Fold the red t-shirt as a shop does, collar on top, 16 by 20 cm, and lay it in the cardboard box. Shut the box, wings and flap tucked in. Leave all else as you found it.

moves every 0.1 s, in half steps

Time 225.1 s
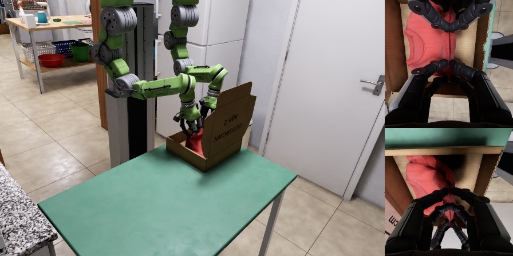C529 R512664534519597513426505567002t519493646i518512646m482506648r482496647e433621559 L529663553488597480426505567000t518507647i518491648m482494647r482511646e497617630

R493508507504500504500 L493508507504500504500
R493508507504500504500 L493506507504500504500
R495506506503500503500 L493506507
R494506503503500503500 L496506504502500504500
L496504504
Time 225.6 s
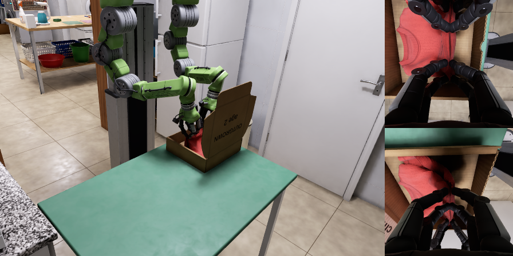C529 R510666535516597517426501567002t519493646i518512646m482506648r482496647e434621559 L528666554485597483426500567000t518507647i518491648m482494647r482511647e497617629

hold
R499498501
hold
hold
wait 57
R500490500499500499500e499490501 L501490499499500499500e500488500
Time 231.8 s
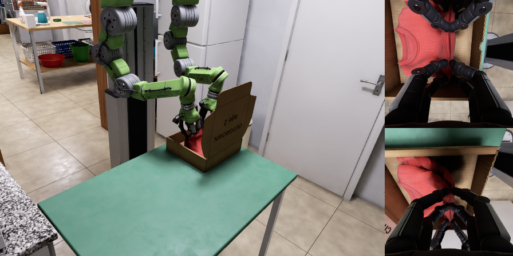C529 R510666535516597517426500567002t519493646i518512646m482506648r482496647e434621559 L528666554484597483426500567000t518507647i518491648m482494647r482511647e497617629

R501482499496500496500 L503482497497500494500e499486501
R503476497494500495500 L503476497495500493500e497492503
R503474497494500495500 L503474497494500495500e499500501
R506468497494500495500 L505468494494500495500
R507468495494500495500 L507466495495500493500
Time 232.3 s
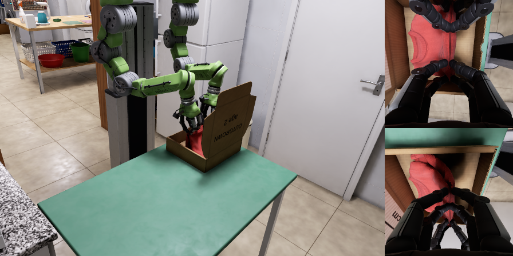C529 R512659534520597512426507567002t519493646i518512646m482506648r482496647e433619560 L529659553490597479426507567000t518507647i518491648m482494647r482511647e496615630

R507464495493500493500 L507464495494500492500
R504462496493500493500 L504464496493500493500
R503460497494500492500 L504462496491500492500
R501460499494500492500 L503460497493500490500
R501458499491500492500 L501458499493500490500
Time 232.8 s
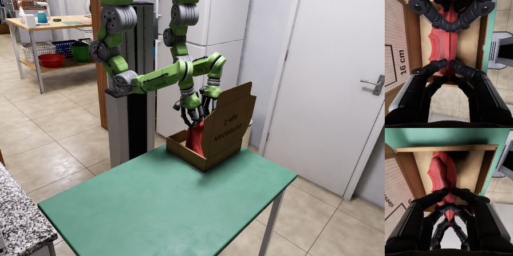C529 R514649532527596506427517567002t519493646i518512646m482506648r482496647e432618560 L531649551497596473427517567000t518507647i518491648m482494647r482511646e495613631

R501458499491500492500 L501456499493500490500
R500458500491500492500 L500458500491500492500
R499456501491500492500 L497456500491500492500
R499456504493500490500 L496456502493500490500
R497454503493500490500 L497456503493500490500
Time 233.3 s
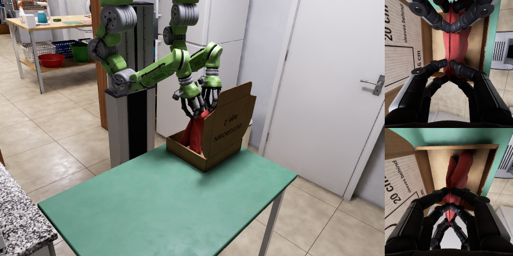C529 R514639532534594499429527565002t519493646i518512646m482506648r482496647e431616561 L531638551504594466429527565000t518507647i518491648m482494647r482510646e494611633

R497456503491500492500 L497456503491500492500
R497456503491500492500 L497458503491500492500
R497458503493500490500 L497458503493500490500
R497458503493500490500 L497458503493500490500
R497462503491500492500 L497460503493500490500
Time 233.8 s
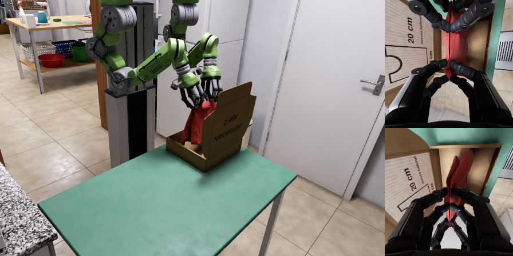C529 R514626532543590491432538563002t519493646i518512646m482506648r482496647e429615562 L531626551513590458432539562000t518507647i518491648m482494647r482510646e493610635

R497462503491500492500 L496462504491500492500e497502503
R496462504493500490500 L494464503493500493500e497502503
R494466503493500493500 L494466503493500493500e497498503
R496468504494500495500 L496468502495500493500e499498501
R496472504494498495500 L497472503495500493500
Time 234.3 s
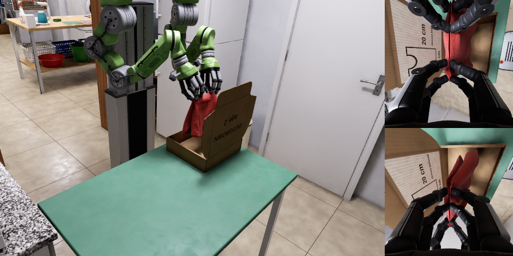C529 R513617533548586486435547560002t519493646i518511646m482506648r482496647e428613562 L531617551519586453435547560000t518507647i518491648m482494647r482510646e493610636

R496474502495500493500 L497474503494500495500
R496478502497500494500 L496478504496500496500
R497486503497500497500
L499496501
hold
hold
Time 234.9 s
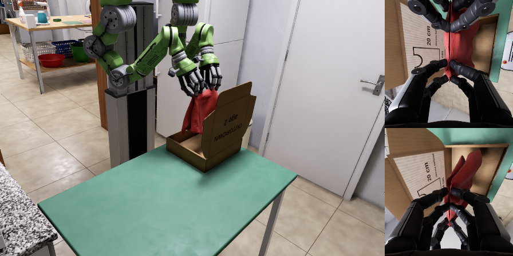C529 R513613533551584483436550558002t519493646i518511646m482506648r482496647e428613562 L530614552521585451436550559000t518507647i518491648m482494647r482510646e492609636

hold
hold
hold
hold
hold
hold
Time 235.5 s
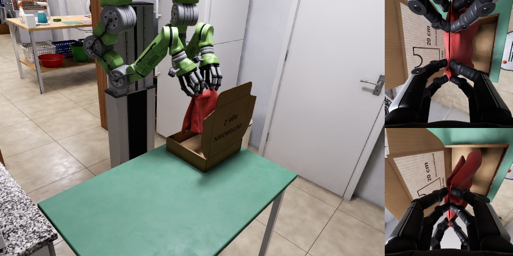C529 R513613533551584483436550558002t519493646i518511646m482506648r482496647e428613562 L530614551521585451436550559000t518507647i518491648m482494647r482510646e492609636

L499498501
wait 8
B500499500
B501494500
B503486500
B504477500
B506469500
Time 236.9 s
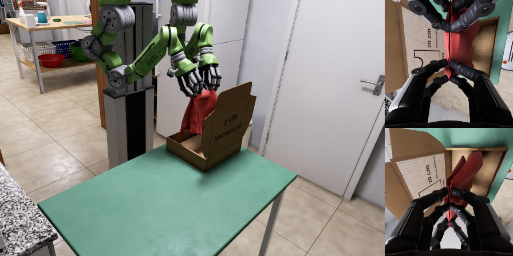C529 R512613531551584483436550558002t519493646i518511646m482506648r482496647e425613558 L529613550521584451436550559000t518507647i518491648m482494647r482510646e490609632

B507462500
B508455500
B509449500
B510444500
B511441500
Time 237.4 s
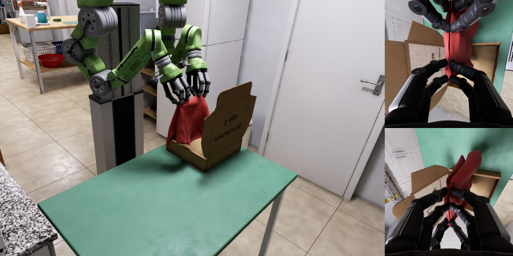C529 R499613510551584483436550558002t519493646i518511646m482506648r482496647e412613537 L516613529521585451436550559000t518507647i518491648m482494647r482510646e476609611

B512438500
B512436499
B512436499
B511437500
B511439500
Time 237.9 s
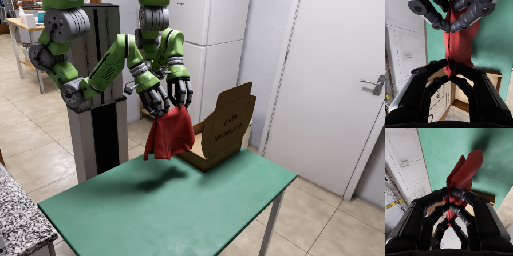C529 R479613478551584483436550559002t519493646i518511646m482506648r482496647e394613507 L496614496521585451436550559000t518507647i518491648m482494647r482510646e458609582

B511442500
B510447500
B509452500
B508459500
B507465500
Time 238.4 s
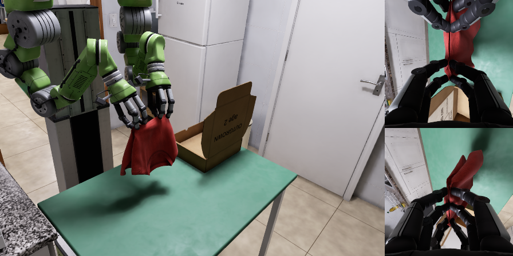C529 R464614454551584484436550559002t519493646i518511646m482506648r482496647e379613484 L481613472521585451436550559000t518507647i518491648m482494647r482510646e443609558

B505473500
B503481500
B501491500
hold
hold
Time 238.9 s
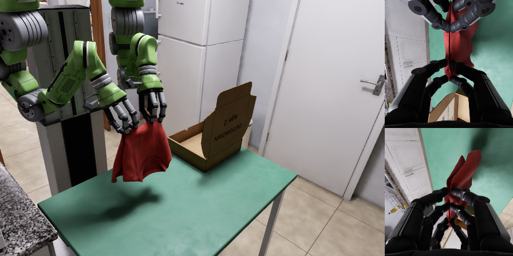C529 R459613446551584484436550559002t519493646i518511646m482506648r482496647e374613476 L476613465521585451436550559000t518507647i518491648m482494647r482510646e439609551

hold
hold
hold
hold
hold
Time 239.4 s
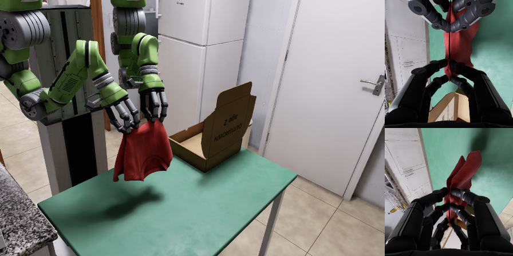C529 R459613447551584483436550558002t519493646i518511646m482506648r482496647e374613477 L477613466521585451436550559000t518507647i518491648m482494647r482510646e439609551

hold
hold
hold
hold
R494500500500504500500 L498500496500504500500
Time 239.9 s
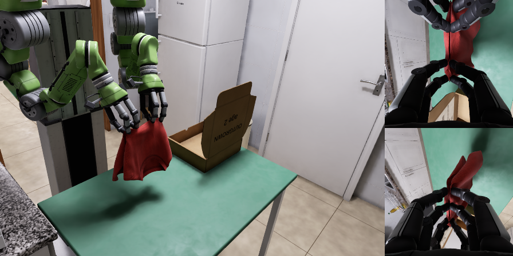C529 R459613447551584483436550558002t519493646i518511646m482506648r482496647e374613477 L477613466521585451436550559000t518507647i518491648m482494647r482510646e439609551

R490502499503508500500 L497500492503508500500
R489502498504510498500 L495502490503510500500
R489502498504510498500 L495502490503510500500
R487502499503510500500 L497502489503510500500
R487502499503512500500 L497500489501512499500
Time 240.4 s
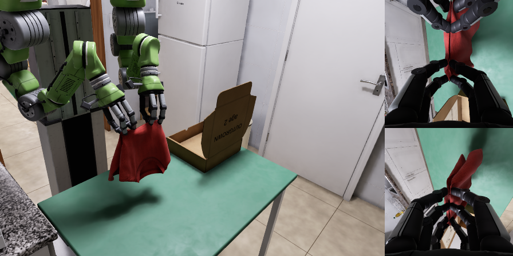C529 R457614446550585482442549565002t518493646i518511646m482506648r482496647e372613477 L476614463516586452442548565000t518507647i518491648m482494647r482510646e440608548

R487502499503512500500 L497502489501512499500
R487502499504512498500 L495502487503514500500
R487504499504514498500 L495502487504514498500
R486504498504514498500 L495502485504514498500
R486502498504514498500 L495504485504514498500
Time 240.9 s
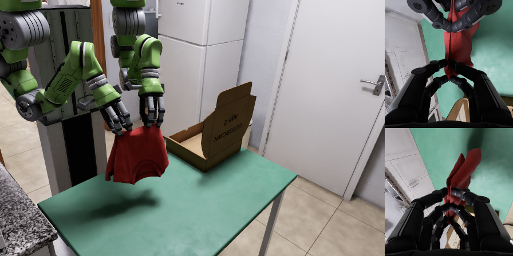C529 R454615446549585479451547573002t518493646i518511646m482506648r482496647e370614478 L475615459511587452451547574000t518507647i518491648m482494647r482510646e442607544

R486504498504514498500 L495504485503514500500
R486504498504516498500 L495502485504516501500
R486504498506516500500 L494502483506516500500
R487504499506516500500 L494504483504516498500
R486504498504516498500 L494504483503518500500t500482491
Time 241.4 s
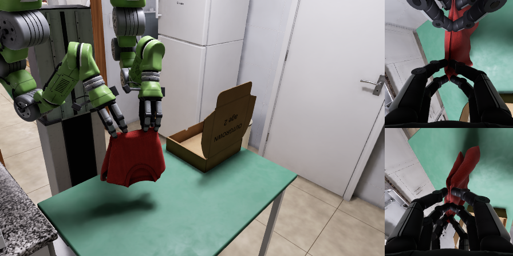C529 R450616445546585476462544582002t518493646i518511646m482506648r482496647e368615479 L474616454505589455462543582000t518507647i518491648m482494647r482510646e444606539

R486506498504518498500 L492504482503518500500
R486506498506518500500 L494504480504518498500
R487506496506518500500 L494506480504518498500
R487504496506518500500 L492506482506518500500
R487506496506518497500 L491506481506518500500
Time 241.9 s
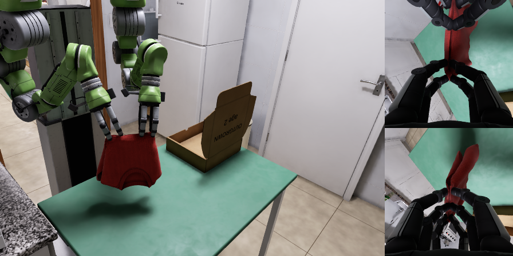C529 R447618443543586473477540589002t518493646i518511646m482506648r482496647e366616479 L472618449498591459476539589000t518507647i518491648m482494647r482510646e447604533

R487506496506518497500 L492504479504518498500
R488506495506520500500 L492506479504520498500
R488506495506520500500 L489506479506520500500
R490508493507520498500 L489506479506520500500
R490508493508520497500 L491506478506520497500
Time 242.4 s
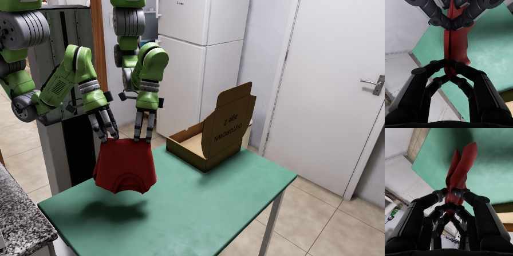C529 R444620441539587470494535594002t517493646i518511646m482506648r482496647e365617480 L470620443492593465493535594000t518507647i518491648m482494647r482510646e449601526

R491506492507520495500 L489506476506520497500
R491506492507518495500 L488506475507520495500
R490506493507518495500 L486506474507520495500
R490506493507520495500 L485506472507518493500
R491506492507520495500 L483506471507518493500
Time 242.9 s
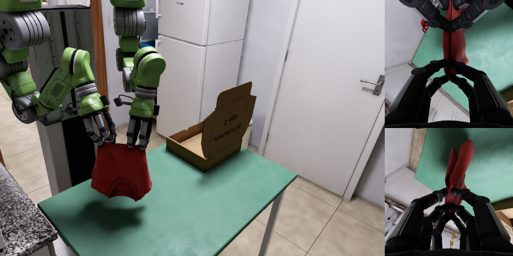C529 R442622439537588469512528595002t517493646i518511646m482506648r482496647e365618480 L467622436490596473511528595000t518507647i518491648m482494647r482510646e450598517

R491506492508520494500 L485504469507520495500
R491506492510520495500 L485506469507520495500e501490457
R491508492508520497500e504500498 L483506468507520495500e500494456
R493508490507520495500e499504501 L483506468508520494500
R491508492508520494500 L482506470507520493500
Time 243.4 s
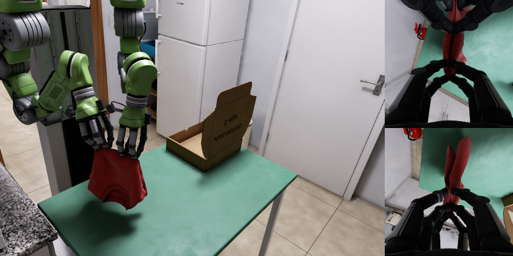C529 R440624436536588470528521594002t517493646i518511646m482506648r482496647e365619481 L463624428490598481528521594000t518507647i518491648m482494647r482510646e451595506

R493508493508520494500 L483508471505520494500
R493508493508520494500 L485508472507520495500
R493510493507522495500 L486510474508520494500
R494512495507522495500 L485510475507522493500
R494512495510520495500 L485510478505522494500
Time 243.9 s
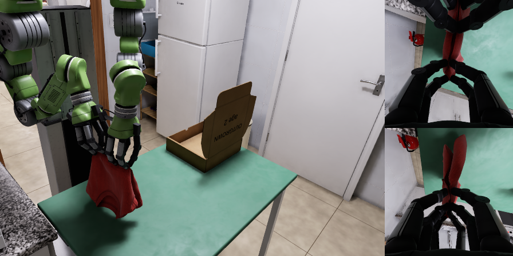C529 R438627433534589469549511587002t517493646i518511646m482506648r482496647e365621481 L458627419493599491548511587000t519507647i518491648m482494647r482510646e449592496

R494512495510520495500 L486512479507520495500
R496514496507520495500 L488514483507520495500
R494516497507520495500 L491514486507520493500
R494516497507518495500 L491516489505518494500
R496518499507518495500 L491518492507516495500
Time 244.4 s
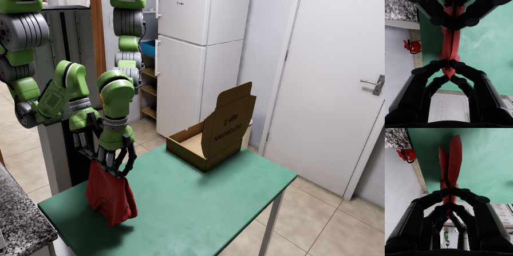C529 R436632431533590470564503577002t517493646i518511646m482506648r482496647e365624482 L456632414497600499564502577000t519507647i518491648m482494647r482510646e447590489

R496528499507512498500 L494526497504512498500
R496538499504504501500 L496536499501504501500
R497546500 L497546500501500501500
R497550500501500501500 L499550499501500501500
R499548501503500503500 L499548501502500504500
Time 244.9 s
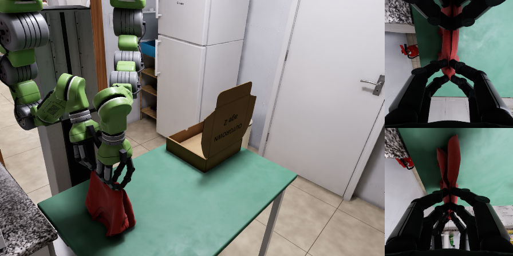C529 R435641430531591472568500574002t517493646i518511646m482506648r482496647e362627484 L455641413497600503567500574000t519507647i518491648m482494647r482510646e447593487

R502544504 L502544504502500504500
R507540510502500504500 L506538508
R512534517 L511534515501500501500
R515530522503500503500 L516532523503500503500
R519530526 L521530527504500504500
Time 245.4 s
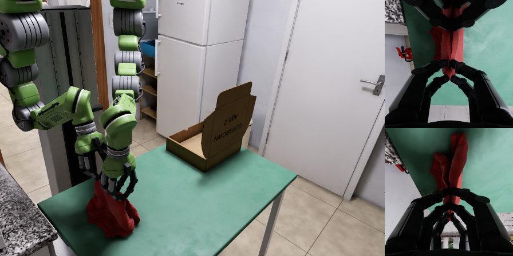C529 R437653433528592474568500574002t517493646i518511646m482506648r482496647e360629484 L457653415494600505568500574000t519507647i518491648m482494647r482510646e448598488

R525528529503500503500 L524530530
R527526530 L527528530502500504500
R525526532503500503500 L527526530502500504500
R525526532 L527524530503500503500
R524526530501500501500 L524526530503500503500
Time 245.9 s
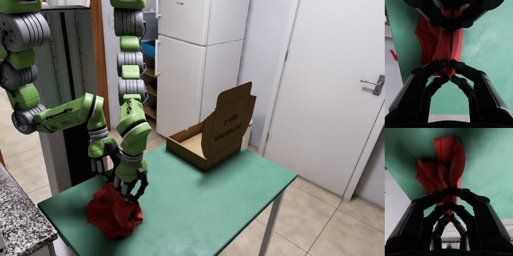C529 R444660439526593476568500573002t517493646i518511646m482506648r482496647e361630482 L463660422491599507567501574000t519507647i518491648m482494647r482510646e452602493

R521526527501500501500 L521526527503500503500
R519524523 L519526523
R518524522503498500500 L518524522501502501500
R518524522 L518524522
R516524521501500501500 L516524521501500501500
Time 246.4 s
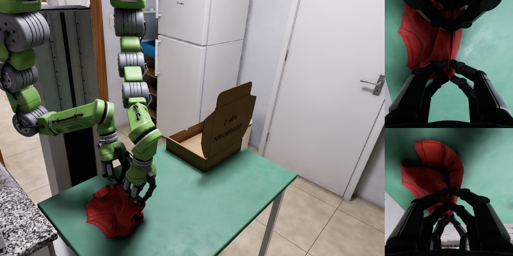C529 R449667445525594477567500574002t517493646i518511646m482506648r482496647e363631480 L468667428489599510568500573000t519507647i518491648m482494647r482510646e454606497

R516522521 L516522521
R515520519501500501500 L516522521
R515520519 L515520519
R515520519 L513520518501500501500
R513518518 L513518518
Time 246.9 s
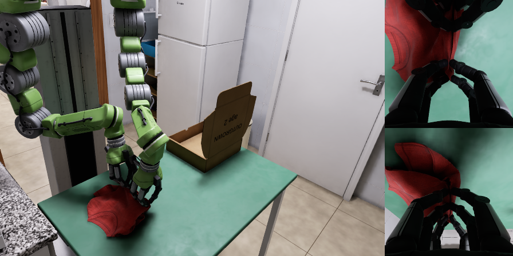C529 R454674450524595478567500574002t517493646i518511646m482506648r482496647e366632479 L473674433488599510567500574000t519507647i518491648m482494647r482511646e456609500

R511518518501500501500 L513518518
R512518517 L512518517
R512516514 L511516515
R511514515503500500500 L511514515501500501500
R509514514 L509514514
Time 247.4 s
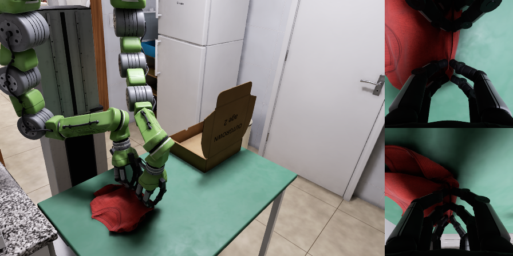C529 R457679454523595479568500574002t517493646i518511646m482506648r482496647e368632478 L476679437487599511567500574000t519507647i518491648m482494647r482511646e457611502

L506508508
hold
hold
R499500501
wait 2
R500500503
L500500503
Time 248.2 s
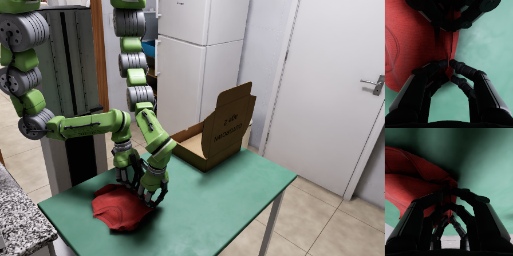C529 R458680455523595479567500574002t517493646i518511646m482506648r482496647e368633478 L477680438487598511567500574000t519507647i518491648m482494647r482511646e457612502

R500500503
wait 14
Rr500525485
R500498503t501509495i500486493m500483490r500515490 L499496504t500490494i500518490m500514491r500485492
R500496503t501494499i500501499m500502497r500495497 Lt500505499i500499497m500496498r500501498
Rt501484500i500511501m500516499r500482499 L499494501t500515500i500486499m500483500r500512500
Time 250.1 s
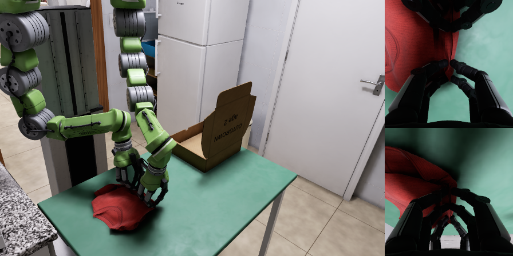C529 R458679455523595479568500574006t518490646i518512645m482507646r482494646e369633478 L477680438487598511567500574003t519510646i518491646m482492646r482511645e457612503

R499496501t501483500i500514501m500518499r500481500 L500494500501500499500t500517500i500483499m500481500r500515501
R499494501t501487501i500513501m500515501 L499494501i500484501m500483501r500514501
R500494500497500500500t500495500i500506500 L499494501t500505500i500493501m500493501r500506501
R500496503t500500501 Lm500498500
R500498503t500501500 Lt500499500m500501500
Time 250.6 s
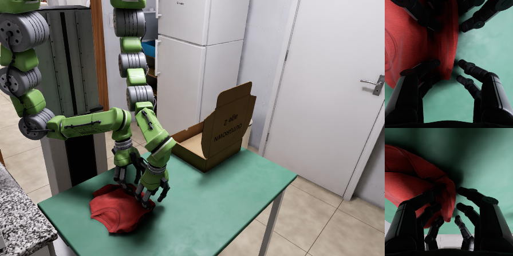C529 R458679455523595478567501574033t518476647i518524646m482523647r482476646e369633478 L477679438487598512567500574033t519525647i518475647m482475647r482525647e457611502

hold
L500498503
hold
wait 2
R499486501 L499488501
R496474502 L499476501499500499500
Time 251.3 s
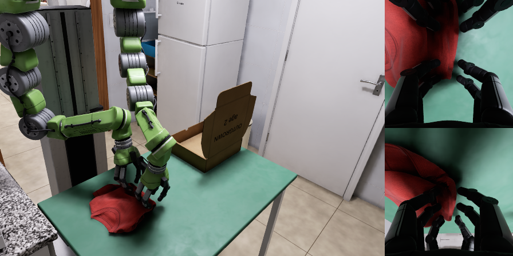C529 R458677455523595478568501574032t518476646i518524646m482524647r482476646e369632478 L477677438488599512568500574033t519524647i518476647m482476646r482524647e457611502

R494468500 L497466500
R496466499501500499500 L496462499
R494464497 L496464496499500499500
R493464496499500499500 L493466493
R488468492 L491468492
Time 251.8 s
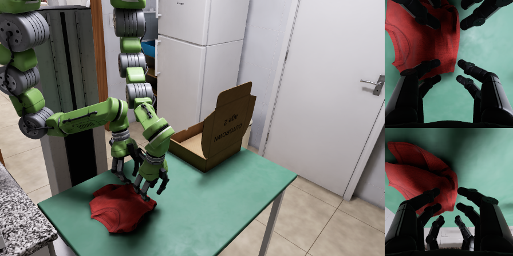C529 R457669454524595479567500574032t518476646i518524646m482524647r482476646e369632478 L476669437489599511567500574033t519524647i518476647m482476646r482524647e457609502

R488470489 L491470489
R484472485 L488470483499502499500
R481472482499500499500 L482470481
R478474477 L478470477499500499500
R475474474 L476474473
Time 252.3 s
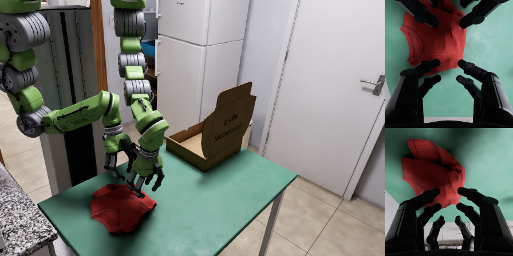C529 R453661450525594478567499574032t518476646i518524646m482524647r482476646e367631478 L473661432490599510568500573033t519524646i518476647m482476646r482524647e456604499

R471476470 L473478470499500499500
R469480469 L470478467
R469484466 L469482466
R469486466 L469486466497500500500
R469490469 L470490467
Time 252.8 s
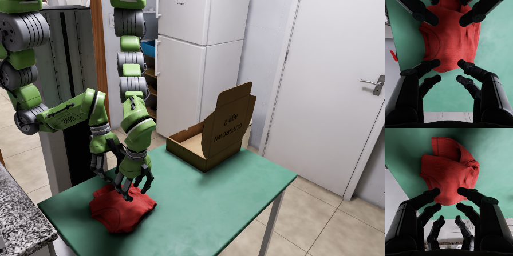C529 R444656440525594478567499574032t518476646i518524646m482524647r482476646e364629480 L464656421490599509568500573033t519524646i518476647m482476646r482524647e453599492

R471494470499500499500 L472492469499500499500
R472496471 L475494471
R476498475 L476496475
R487498488 L487496485
hold
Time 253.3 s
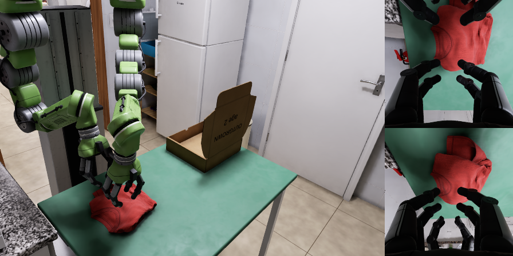C529 R438656433526594478567499574032t518476646i518524646m482524647r482476646e362629483 L459655415491599509568500573033t519524646i518476647m482476646r482524647e451594485

R500498503 Le500514503
hold
hold
hold
hold
R494508497t500501500i500499500m500498500r500501500 L493508499t500498500i500504499m500502500r500496499
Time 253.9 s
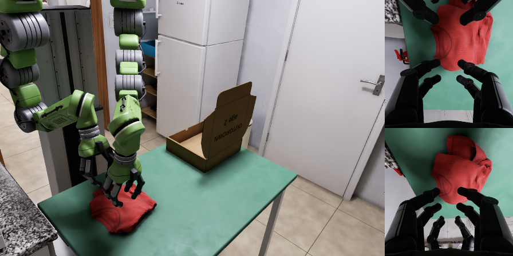C529 R438656433525594478567499574032t518476646i518524646m482524647r482476646e362629483 L459655415491599508568500573033t519524646i518476647m482476646r482524647e451595485

R488516489499502501500t500505499i500493498m500492498r500507498 L487516493t500493498i500511497m500510497r500489497
R484522485t500502500i500499500m500499500r500502500 L483524489t500498500i500505499m500503500r500496499
R482526484t500503499i500495499m500495499r500505499 L480528489501500501500t500493498i500511497m500511497r500489497
R482532484501500501500t500499501i500501501m500503501r500498501 L480534489t500502501i500495501m500496501r500504501
R484536485 L483536489500500503500m500496501
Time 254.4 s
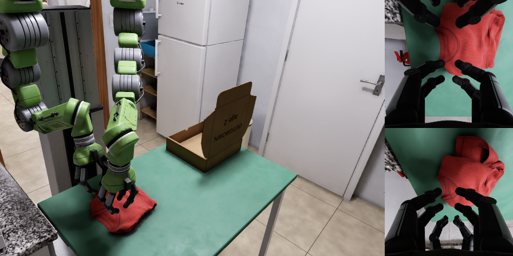C529 R434662429524594478568500573025t518479646i518520646m482519646r482480646e361630486 L455662412490599510568499573017t519518645i518485645m482484645r482515645e449594482

R488538489500500503500 L487538493i500493502r500507502
R493540493 L491538498
R497540497 L494542500501498501500
R499540501 L497542500
R499538501500500500500 L499536501499500501500e505454472
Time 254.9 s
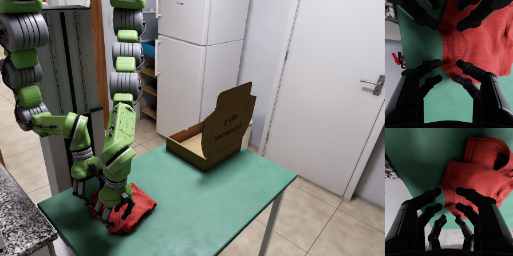C529 R433673427523595478568500573027t518478647i518521646m482522647r482478646e359630488 L452674410488599511567499574027t519521646i518478647m482478646r482522646e449590476

R499534501 L499524504e504462481
R499520501 Le501482493
Le500500500
L500496503500500500500
Le500500500
